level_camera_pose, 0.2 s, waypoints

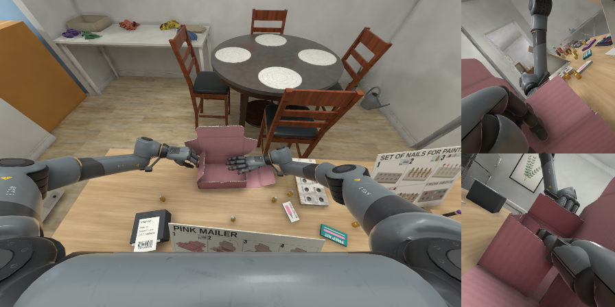R 68 722 392, -48 87 -11, -88 -48 3, 27, tips 59 103 74, 33 140 100, 6 153 101, -22 145 96. L -172 626 382, 44 90 1, -90 44 -3, 6, tips 17 -30 124, 25 -61 124, 6 -44 75, -13 -40 67. Base. Head 0 54. Camera 721, 0 81 58, 100 0 0
R517680348452587489412452503027t500500500i500500500m500500500r500500500 L457656345544590501410544497006t500500500i500500500m500500500r500500500 B500500500 E500500

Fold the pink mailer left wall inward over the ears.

R517684346454588487411454504028t504498501i501503496r500499502 L460659346536593501407536497007t501500500i500495501
